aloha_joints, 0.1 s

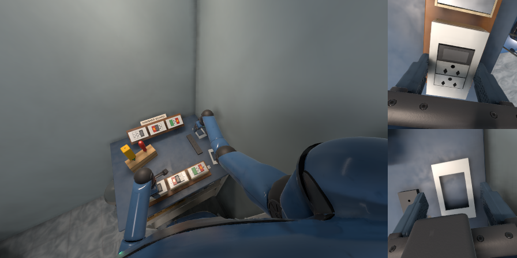R joints 5 36 52 7 -68 -20, 711 -251 60, 34 8 -94, 22 -97 0, 86. L joints -17 -11 117 0 -107 117, 352 132 62, 0 0 -100, -99 -17 0, 70. Torso joints 749. Base. Camera 104 -22 850, 60 -18 -78, -28 -96 0
[-0.301, -0.188, 2.050, -0.001, -1.859, 2.041, 0.74, 0.095, 0.626, 0.899, 0.121, -1.191, -0.345, 0.91, 0.749, 0.000, 0.000, 0.000]

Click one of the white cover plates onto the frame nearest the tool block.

[-0.300, -0.186, 2.055, 0.001, -1.865, 2.040, 0.65, 0.095, 0.625, 0.902, 0.121, -1.191, -0.345, 0.91, 0.750, 0.000, 0.000, 0.000]
